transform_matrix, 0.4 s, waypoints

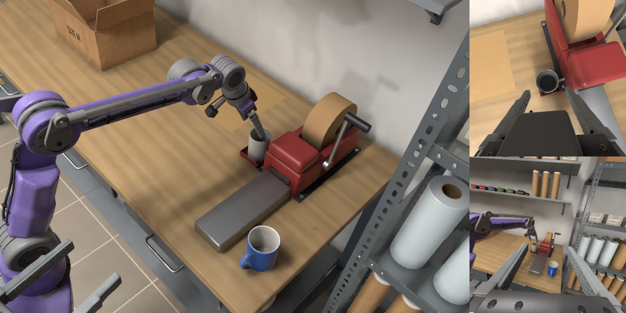R 217 -66 437, 55 83 -7, 84 -55 5, 80. L 474 540 149, 35 24 -91, 57 -82 0, 73. Camera 388 -335 954, 3 68 -73, 100 1 6
right matrix: -0.003 0.835 0.550 0.217 0.085 -0.548 0.832 -0.066 0.996 0.049 -0.069 0.437; gripper: 0.080
left matrix: 0.747 0.566 0.348 0.474 0.514 -0.824 0.237 0.540 0.421 0.001 -0.907 0.149; gripper: 0.073

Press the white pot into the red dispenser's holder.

right matrix: -0.003 0.835 0.550 0.217 0.085 -0.548 0.832 -0.066 0.996 0.049 -0.070 0.437
left matrix: 0.746 0.567 0.349 0.464 0.515 -0.824 0.236 0.533 0.421 0.003 -0.907 0.177
